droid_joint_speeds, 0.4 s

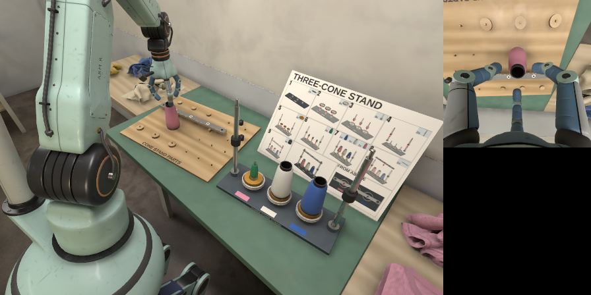R joints -26 18 102 -6 51 -26, 414 209 927, 0 0 -100, 57 82 0, 59, tips 0 -38 147, 32 19 147, -33 19 146. Torso joints 210. Base. Camera -157 -409 1397, 62 42 -66, 55 -84 -1

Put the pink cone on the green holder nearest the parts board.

[0.01, 0.16, 0.07, -0.02, -0.23, 0.02, 0.58, 0.000, 0.000, 0.000, 0.000, 0.000, 0.000, 0.000, 0.000, 0.000, 0.000, 0.000, 0.000, 0.000]
